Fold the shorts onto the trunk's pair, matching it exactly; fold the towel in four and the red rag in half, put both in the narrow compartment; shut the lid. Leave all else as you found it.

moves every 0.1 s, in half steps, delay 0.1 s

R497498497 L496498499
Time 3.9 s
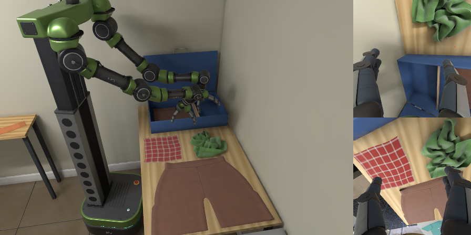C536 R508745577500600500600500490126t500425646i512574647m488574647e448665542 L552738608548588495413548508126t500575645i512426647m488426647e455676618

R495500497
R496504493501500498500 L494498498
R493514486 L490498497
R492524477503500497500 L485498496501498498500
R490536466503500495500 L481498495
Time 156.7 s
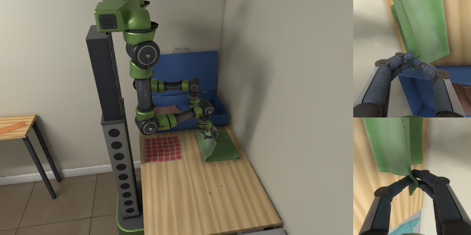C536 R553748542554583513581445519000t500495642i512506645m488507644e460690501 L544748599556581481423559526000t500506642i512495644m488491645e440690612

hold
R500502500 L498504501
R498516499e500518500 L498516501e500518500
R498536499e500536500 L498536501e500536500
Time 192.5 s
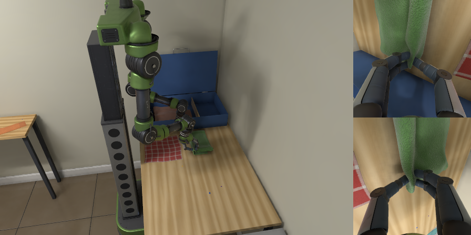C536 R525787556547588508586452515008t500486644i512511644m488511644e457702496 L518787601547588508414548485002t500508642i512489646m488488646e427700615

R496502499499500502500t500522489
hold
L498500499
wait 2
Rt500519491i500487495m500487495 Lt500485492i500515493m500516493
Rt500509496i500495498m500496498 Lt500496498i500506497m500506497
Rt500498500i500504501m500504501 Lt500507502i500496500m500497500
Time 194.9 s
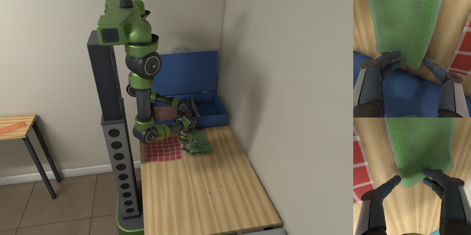C536 R523786555540591507590460516049t500466645i512532647m488532647e457702497 L516786601540591507410541484048t500533646i512468647m488468647e428701614

R504468499499500510500t500499500i500501500m500501500 L504468501500500508500t500501500i500499500m500499500
R508460500499500510500t500493500i500507500m500507500 L506460502499500510500t500507500i500493500m500492500
R510454501499500510500t500499500i500501500m500501500 L508456502497500510500t500501500i500499500m500499500
R512454501497500510500t500493500i500508500m500508500 L512454503497500510500t500507500i500492500m500492500
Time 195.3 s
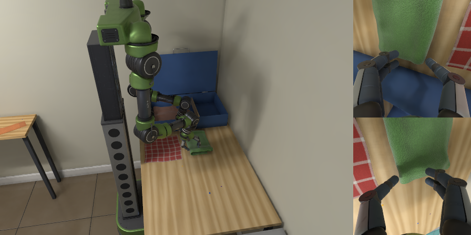C536 R524781555535593506592464516058t500461646i512537647m488537647e458702498 L516781602536593506408536484058t500538646i512463647m488463647e430701614

R512458501497500510500t500499500i500501500m500501500 L514458504497500510500t500501500i500499500m500499500
R520464503498500508500t500495500i500506500m500506500 L522462504499500510500t500506500i500494500m500494500
R534468505498500508500t500499500i500501500m500501500 L533468507499500510500t500501500i500499500m500499500
R552472507498500508500t500495500i500505500m500505500 L551472509500500508500t500504500i500495500m500495500
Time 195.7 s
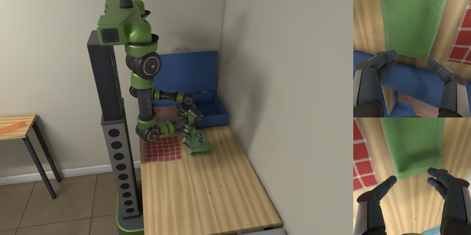C536 R526774556530595505594469516066t500458646i512541647m488541647e460702500 L519775602531595505406531484067t500543646i512459647m488459647e433702613

R566476509498500508500t500499500i500501500m500501500 L565476511500500508500t500501500i500499500m500499500
R570480510498500506500t500496500i500504500m500504500 L569480512t500504500i500496500m500496500
R561484510498500506500 L561484510498500506500
R544488507 L542488507
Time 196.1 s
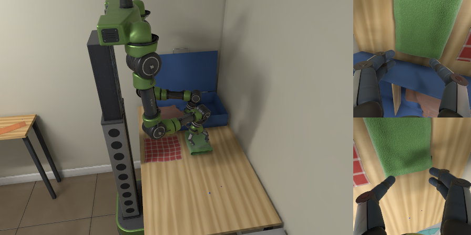C536 R536771557526596505595473517073t500454646i512544647m488544647e468702506 L529771604527596505405527484072t500546646i512456647m488456647e444702611

L522492504
hold
hold
hold
